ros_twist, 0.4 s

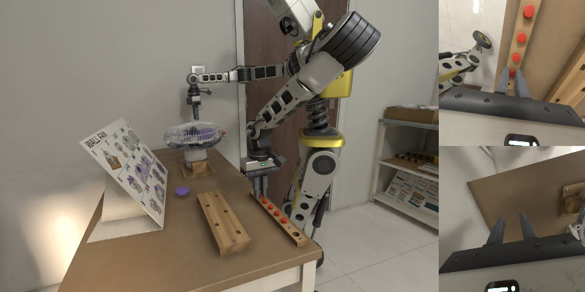R 599 -86 197, -1 0 -100, -56 83 0, 32. L 182 409 30, 0 0 -100, 82 57 0, 13. Base. Camera 101 1026 371, 30 -91 -28, -95 -30 -6

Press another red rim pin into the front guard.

right_twist: {linear: {x: 0.000, y: 0.000, z: 0.000}, angular: {x: 0.00, y: 0.00, z: 0.00}}
right_gripper: {position: 0.032}
left_twist: {linear: {x: 0.088, y: -0.038, z: 0.137}, angular: {x: 0.00, y: 0.00, z: 0.00}}
left_gripper: {position: 0.000}
cmd_vel: {linear: {x: 0.000, y: 0.000}, angular: {z: 0.000}}
